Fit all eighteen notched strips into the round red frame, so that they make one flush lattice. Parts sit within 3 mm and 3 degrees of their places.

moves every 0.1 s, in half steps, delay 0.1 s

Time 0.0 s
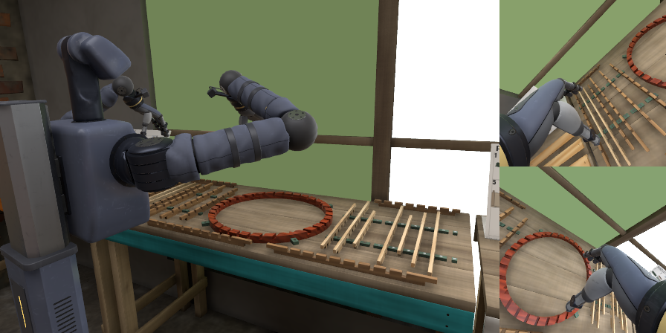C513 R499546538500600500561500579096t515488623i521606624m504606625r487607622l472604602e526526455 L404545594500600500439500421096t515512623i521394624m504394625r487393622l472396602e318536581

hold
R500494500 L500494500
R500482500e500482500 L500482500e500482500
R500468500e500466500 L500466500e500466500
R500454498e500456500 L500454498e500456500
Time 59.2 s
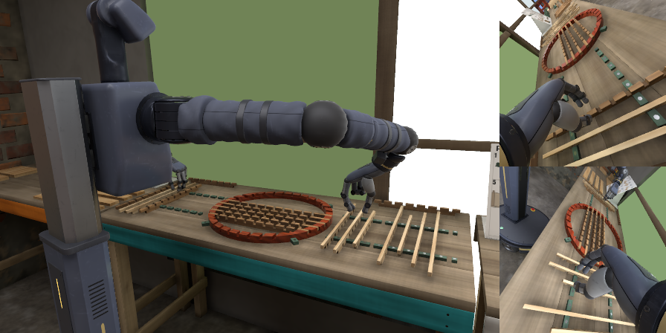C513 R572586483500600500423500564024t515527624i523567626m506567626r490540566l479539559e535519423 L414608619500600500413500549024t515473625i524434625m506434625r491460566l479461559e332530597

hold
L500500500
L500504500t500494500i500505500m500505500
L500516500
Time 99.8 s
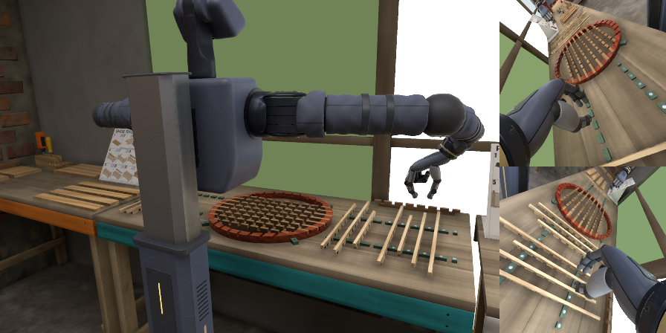C513 R628586507500600500413500550024t515527624i523567626m506567626r490540566l479539559e602519441 L433586619500600500413500550024t514473624i524434626m506434625r491460566l478461559e366522574

hold
hold
hold
R507504517500514500500
R517512534500530500500
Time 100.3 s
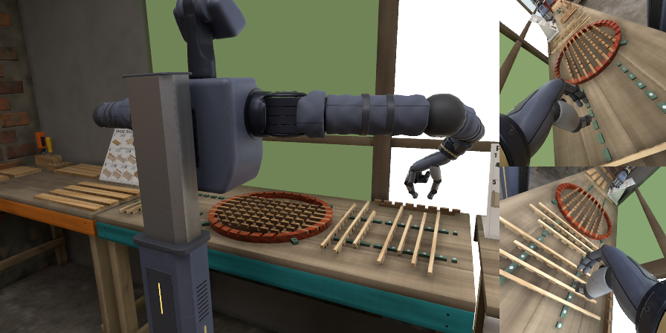C513 R628586507500600500414500551024t515527624i523567626m506567626r490540566l479539559e602520441 L433586619500600500413500550024t514473624i524434626m506434625r491460566l478461559e366522574

R526518551500546500500
R530520564500556500500
R533520570500562500500
R533522570502562498500
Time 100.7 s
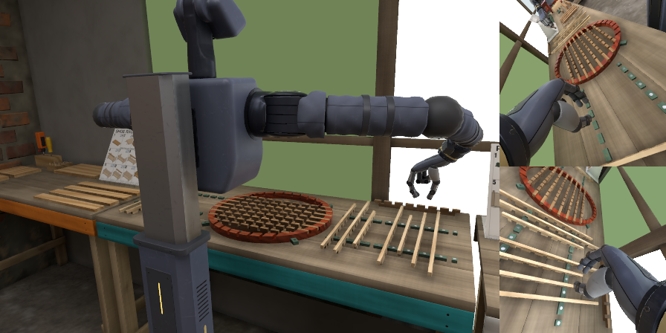C513 R634590519499600499439500579024t515527624i523567626m506567626r490540566l479539559e602522446 L433586619500600500413500550024t514473624i524434626m506434625r491460566l478461559e366522574

R533522570502562498500e504504526
R533522570502564498500e505496532
R533522572502564498500
R533522570500564498500
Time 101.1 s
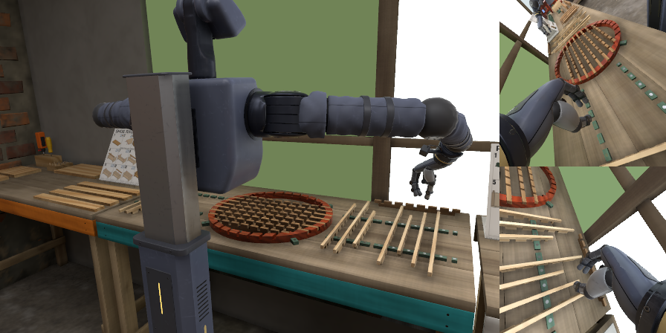C513 R641595534500600500482500598024t515527624i523567626m506567626r490540566l479539559e603522453 L433586619500600500413500550024t514473624i524434626m506434625r491460566l478461559e366521574

R533522570500564500500
R533522570502562498500
R533524566500558498500
R529524558500552498500e492490578
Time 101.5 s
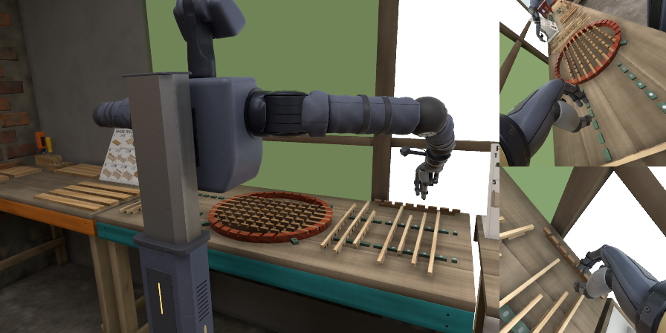C513 R648601549499600499529501596024t515527624i523567626m506567626r490540566l479539559e603522467 L433586619500600500413500550024t514473624i524434626m506434625r491460566l478461559e366522574

R518530540502534498500e491498560
R509532519502516498500
R505524505500506498500
hold
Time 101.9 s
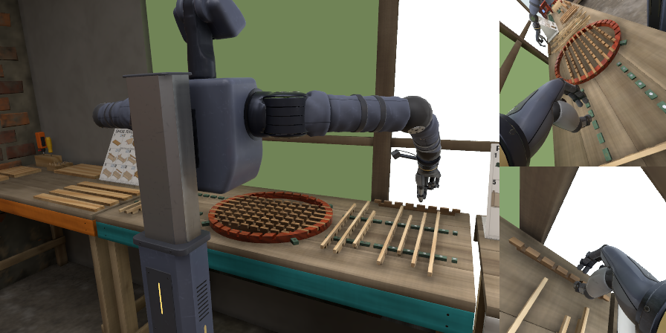C513 R651607557499600500549500587024t515527624i523567626m506567626r490540566l479539559e601523476 L433586619500600500413500550024t514473624i524434626m506434625r491460566l478461559e366522574

hold
hold
hold
hold
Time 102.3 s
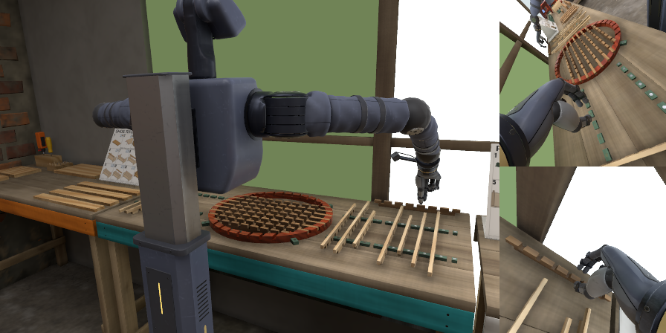C513 R652608557500600500549500587024t515527624i523567626m506567626r490540566l479539559e601523477 L433586619500600500413500550024t514473624i524434626m506434625r491460566l478461559e366522574

R500514498t500505500i501494500m500494500
R499526496
R500526498t500505500i500494500m500494500
R500518500t500505500i500493500m500494500
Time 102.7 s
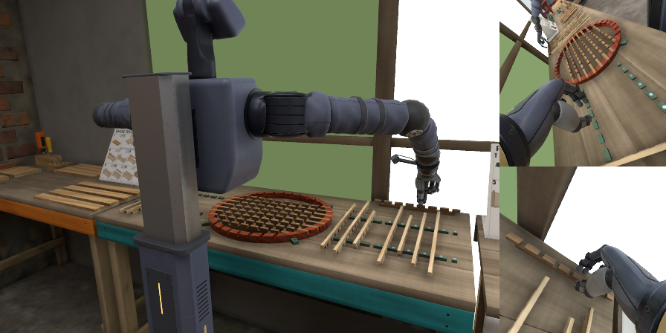C513 R652611556500600500549500587015t515531624i524562626m506561626r490540566l479539559e601526477 L433586619500600500413500550024t514473624i524434626m506434625r491460566l478461559e366522574

R500510500t500505500i500494500m500494500
Rt500505500i500493499m500494499
Rt501504498i499497498m500498498
Rt501512496i498495498m500496497r500500498l500501498
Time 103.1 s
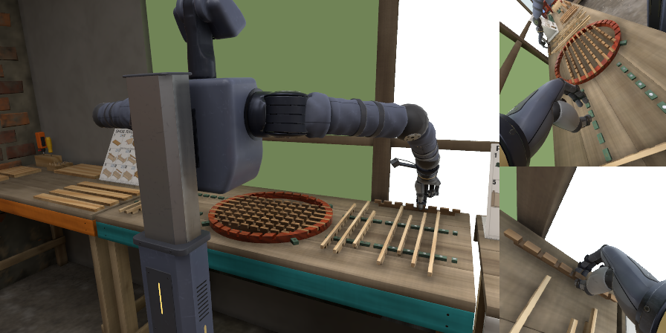C513 R652613556500600500549500587009t515533625i524557626m506557626r490540566l479539559e601527478 L433586619500600500413500550024t514473624i524434626m506434625r491460566l478461559e366522574

Rt502518493i498492497m500493496r500500497l501500497
Rt502518494i498491497l501500497
Ri498490496m499492496r500500497l501501497
Rr500500497l501501497
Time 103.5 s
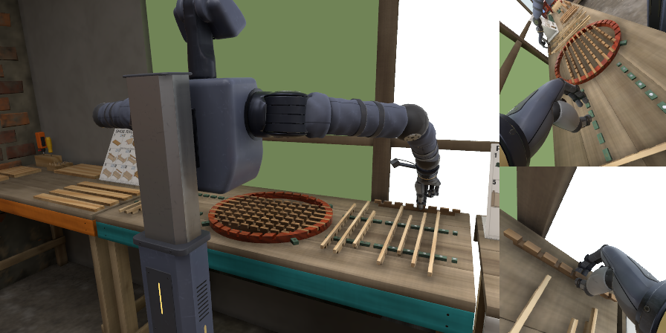C513 R652613556500600500549500587007t515535624i524557626m506557625r490540562l479539556e601527478 L433586619500600500413500550024t514473624i524434626m506434625r491460566l478461559e366522574

Rl501499498
hold
hold
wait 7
R500472500
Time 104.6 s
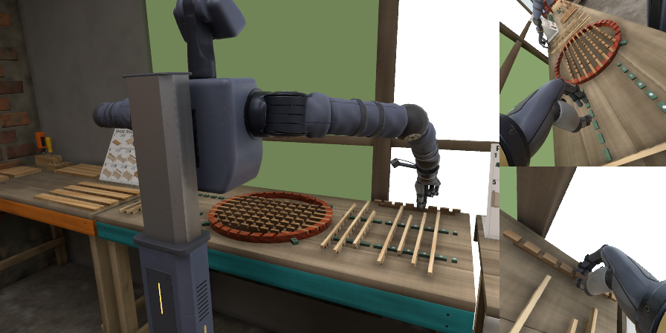C513 R652613556500600500549500587007t515535624i524557626m506557625r490540560l480538554e601527478 L433586619500600500413500550024t514473624i524434626m506434625r491460566l478461559e366522574

R494444503
R467434509
R432440517e507448469
R405462525e507476469
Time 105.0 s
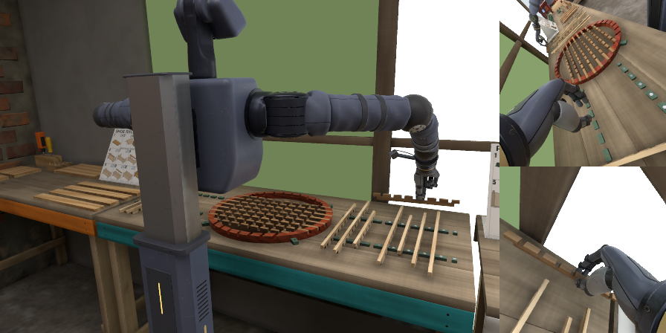C513 R644601558500600500549500587007t515535624i524557626m506557625r490540560l480538554e602516473 L433586619500600500413500550024t514473624i524434626m506434625r491460566l478461559e366522574

R388486534e503498481
R380498537e499494506
R380502535500502502500
R378498535
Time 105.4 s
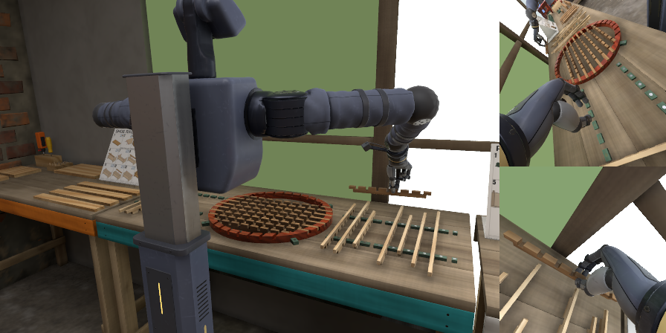C513 R618599566500600500549500587007t515535624i524557626m506557625r490540560l480538554e602515472 L433586619500600500413500550024t514473624i524434626m506434625r491460566l478461559e366522574

R378500535
R380500535
R380500535500500502500e486502555
R378500535e483502561
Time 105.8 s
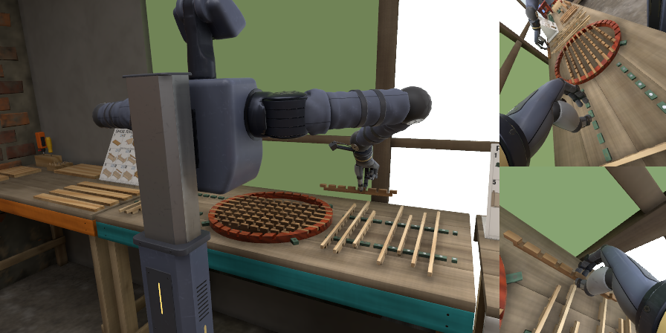C513 R595599573500600500550500587007t515535624i524557626m506557625r490540560l480538554e600517481 L433586619500600500413500550024t514473624i524434626m506434625r491460566l478461559e366522574

R378500535e478506568
R380500535500500502500e470510569
R380500535e467512572
R380500533e458510579
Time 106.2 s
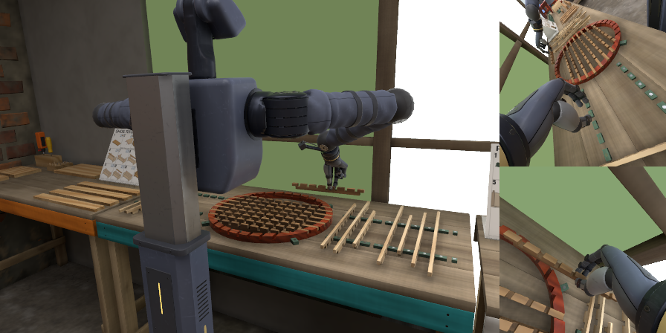C513 R568599580499600501550500587007t515535624i524557626m506557625r490540560l480538554e594519497 L433586619500600500413500550024t514473624i524434626m506434625r491460566l478461559e366521574

R380502533e450514581
R388502534e449516573
R401508530e447516565
R438524516e464522540
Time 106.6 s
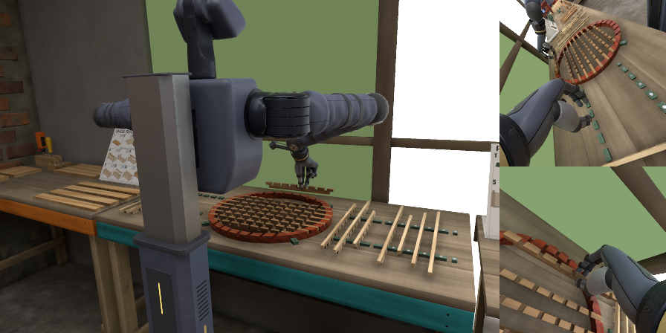C513 R539600588499600501550500587007t515535624i524557626m506557625r490540560l480538554e582522514 L433586619500600500413500550024t514473624i524434626m506434625r491460566l478461559e366522574

R473536506e479526520
R494526501e493518505
R502508500e502504498
Re504496497
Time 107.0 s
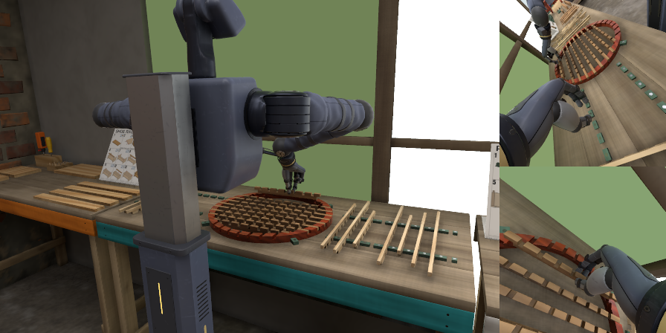C513 R536605589498600501550500587007t515535624i524557626m506557625r490540560l480538554e579526516 L433586619500600500413500550024t514473624i524434626m506434625r491460566l478461559e366522574

hold
hold
hold
hold
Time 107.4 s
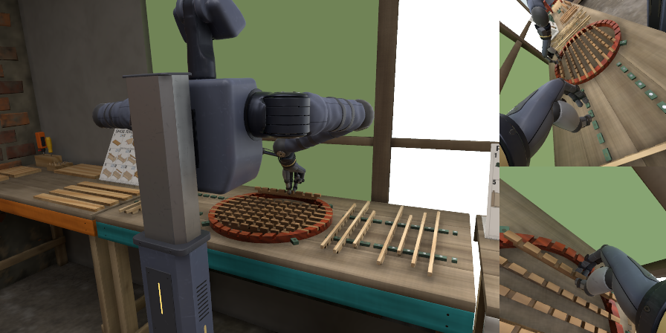C513 R536605589498600501550500587007t515535624i524557626m506557625r490540560l480538554e580525516 L433586619500600500413500550024t514473624i524434626m506434625r491460566l478461559e366522574

R500500500
R500504500
R500506500500500502500
R500506500
R502506502
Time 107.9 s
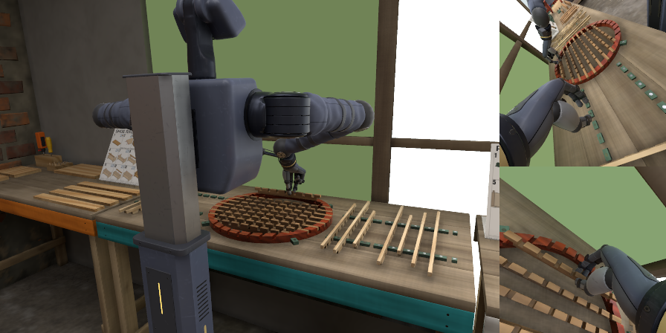C513 R536606589498600501550500587007t515535624i524557626m506557625r490540560l480538554e580526516 L433586619500600500413500550024t514473624i524434626m506434625r491460566l478461559e366522574

R500510500
R500510498
R500510500
R500510500
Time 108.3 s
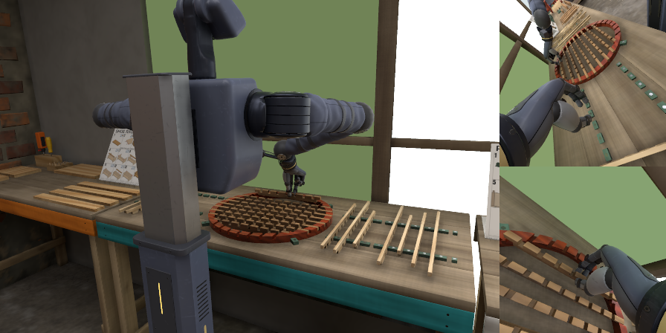C513 R536608589498600501550501587007t515535624i524557626m506557625r490540560l480538554e579527516 L433586619500600500413500550024t514473624i524434626m506434625r491460566l478461559e366522574

R500510500
R500510500
R500510500
R500510498
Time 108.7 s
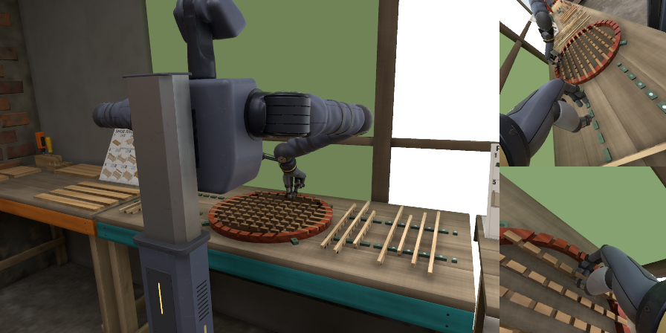C513 R536611589498600501550501587007t515535624i524557626m506557625r490540560l480538554e579529516 L433586619500600500413500550024t514473624i524434626m506434625r491460566l478461559e366522574

R500510498
R500510500
R500510500
R500508500
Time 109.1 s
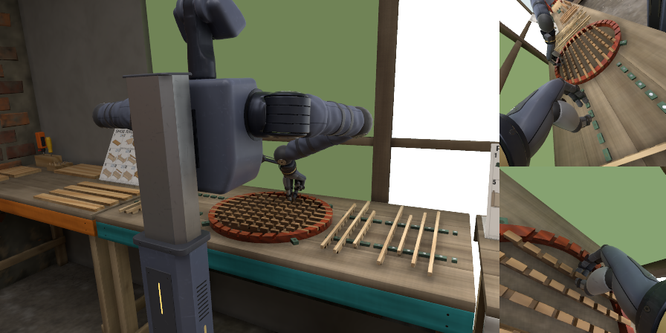C513 R536613589498600501550501587007t515535624i524557626m506557625r490540560l480538554e578531516 L433586619500600500413500550024t514473624i524434626m506434625r491460566l478461559e366522574

hold
hold
Rt502513496i499493497m500494497l500499500
R500498500t501504499i500498499m500498499l500499500
Rt500499500i500501500m500501500l500501500
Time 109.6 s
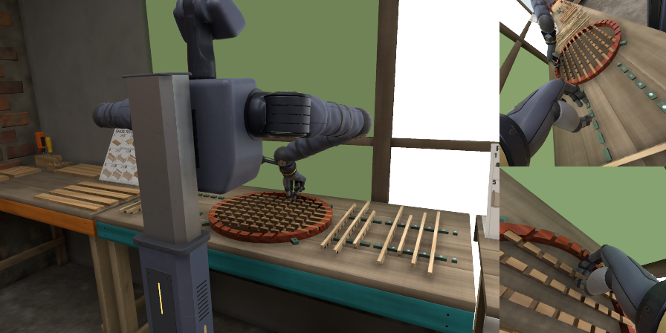C513 R536613589498600501550501587008t515534624i524557625m506557625r490540560l479538554e578531516 L433586619500600500413500550024t514473624i524434626m506434625r491460566l478461559e366522574

R500498502t500498500i500502500m500502500l500501500
R500496502t500497500i499503500m500503500
R500494500t500496500i500504500m500504500
R500488498t500495500i500506500m500506500r500500502l501500502
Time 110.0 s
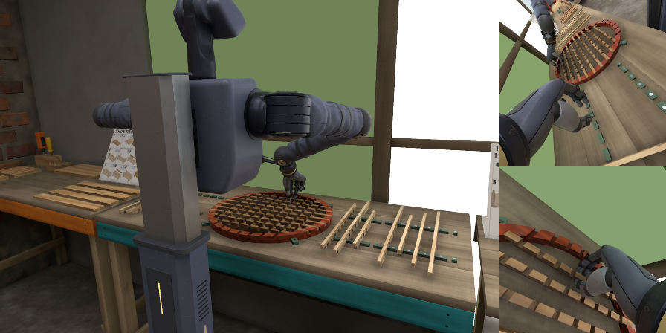C513 R536612590498600501550501587015t515531624i523560626m506561625r490540560l479538554e578531516 L433586619500600500413500550024t514473624i524434626m506434625r491460566l478461559e366522574

R499478496t500497500r500501503e504480499
R503462493500496500500r500500504l500500502
R510450484498490500500r500500503l500500502
R530462457498468500500
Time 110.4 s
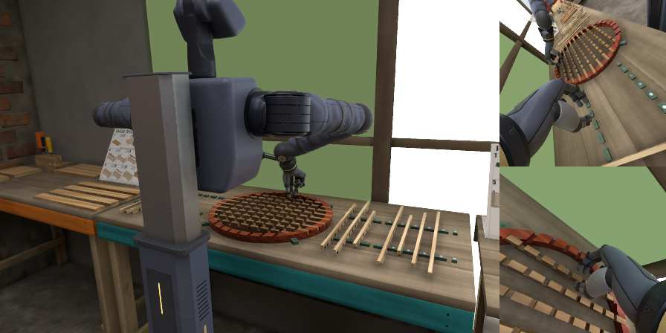C513 R537605588498600500546501589022t514528624i524565625m506565625r490540564l479538557e581525514 L433586619500600500413500550024t514473624i524434626m506434625r491460566l478461559e366522574

R545482428500446500500r500500502l500500502e571460412
R553496413500436500500e571460396
R555500410500432500500e560460391 Le500500500
R553500411500432500500m501500500l500501501e546464394
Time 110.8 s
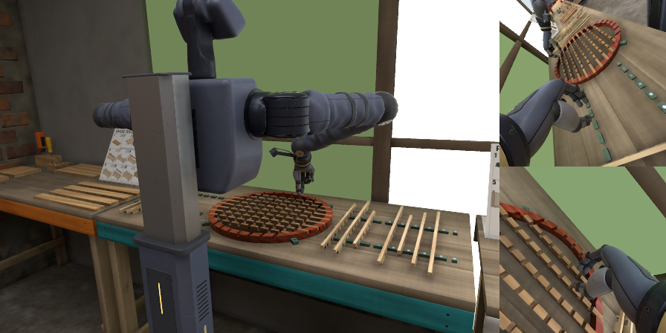C513 R548602570498600499502501600022t514528624i524565625m506565625r490540566l479538559e596516493 L433586619500600500413500550024t514473624i524434626m506434625r491460566l478461559e366522574

R550500415500436500500e531460410
R537500440500454500500e515458443
R523500464500472500500
R514502474498478500500
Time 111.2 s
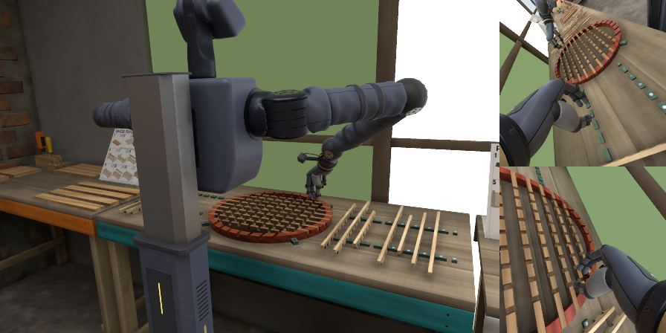C513 R556602557499600500467500594022t514528624i524565625m507565625r490540566l478539559e600508479 L433586619500600500413500550024t514473624i524434626m506434625r491460566l478461559e366522574

R514502475498480500500
R516500475500482500500e492460503
R518500475500482498500e497480494
R518502475500482498500e508502472
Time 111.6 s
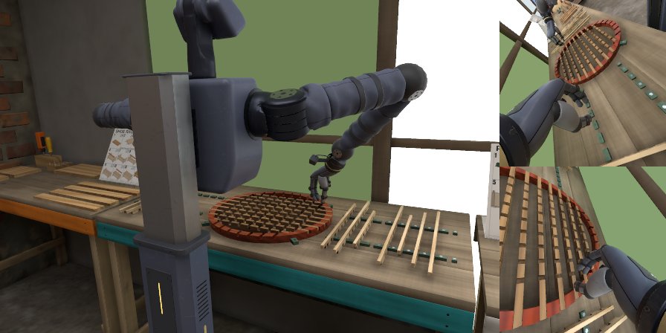C513 R559602552499600500455500589022t514528624i524565625m507565625r490540566l478539559e599500479 L433586619500600500413500550024t514473624i524434626m506434625r491460566l478461559e366522574

R519502469500476500500
R522500460500468500500
R525498456500466500500e516564419
R527500455500466500500e508556432
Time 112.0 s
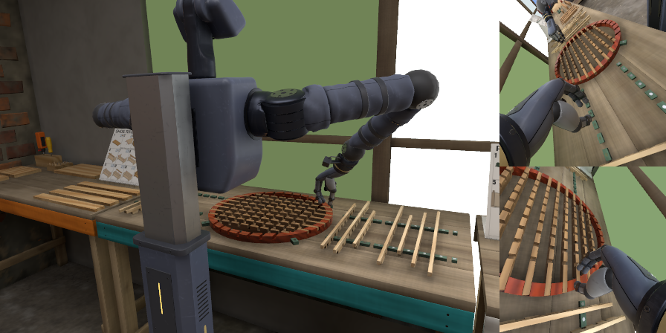C513 R564603545500600500438500579022t514528624i524565625m507565625r490540566l478539559e603511464 L433586619500600500413500550024t514473624i524434626m506434625r491460566l478461559e366522574

R534502444500458500500e502546437
R538504435502448500500
R533518450502460500500
R518532473500478500500
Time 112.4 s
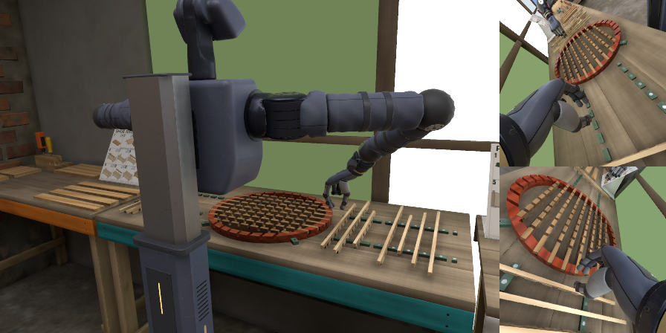C513 R572604531500600501415500553022t514528624i524565625m507565625r490540566l478539559e603519452 L433586619500600500413500550024t514473624i524434626m506434625r491460566l478461559e366523574

R506526489
hold
hold
R500500500500498500500
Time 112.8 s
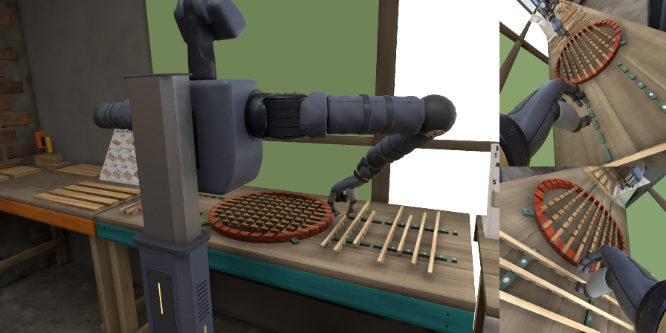C513 R573608530500600500413500550022t514528624i524565625m507565625r490540566l478539559e603521453 L433586619500600500413500550024t514473624i524434626m506434625r491460566l478461559e366523574

R500500500
hold
Rt501504500i500496500m500497500
R500512500t501505500i500495500m500495500
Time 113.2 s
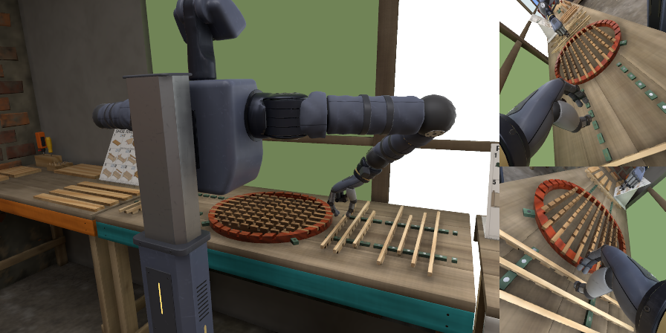C513 R573608530500600500413500549022t514528624i524565625m507565625r490540566l478539559e603521453 L433586619500600500413500550024t514473624i524434626m506434625r491460566l478461559e366523574

R500524500t500505500i500494500
R500526500t500505500i500494500m500495500
R500520500t500504500i500494500m500495500
R500512500t500504500i500494500m500495500
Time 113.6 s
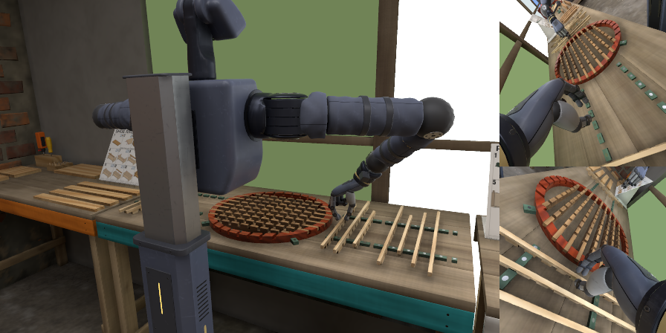C513 R573612530500600500413500549009t515534624i524558626m507559625r490540566l478539559e603523455 L433586619500600500413500550024t514473624i524434626m506434625r491460566l478461559e366523574

Rt500499500i500497500m500495500
Rt500501500m500499500
Rt501508497i499495498m499498498r500500499
Rt502516495i498493497m499496497r500500497l501500497
